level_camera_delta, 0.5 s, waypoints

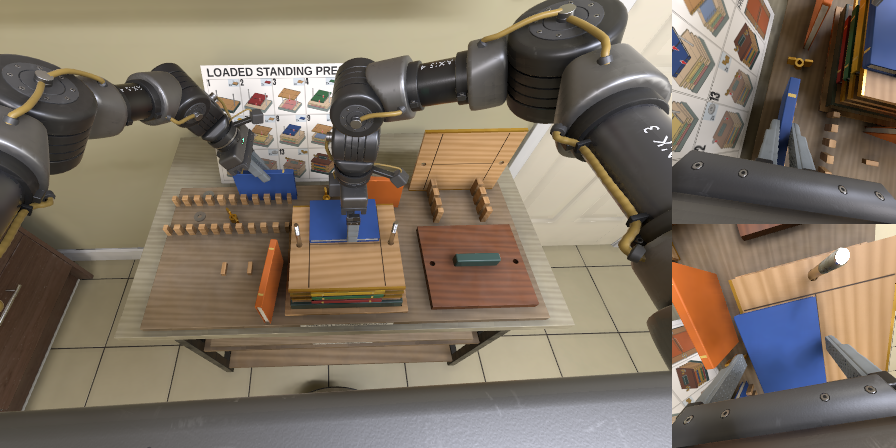R 31 575 403, 0 100 0, 3 0 -100, 110. L -174 606 543, 47 88 1, 3 0 -100, 14. Base. Camera 722, 0 84 55, 100 0 0

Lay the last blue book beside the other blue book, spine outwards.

R563434537500499512460 L500482499500500500493
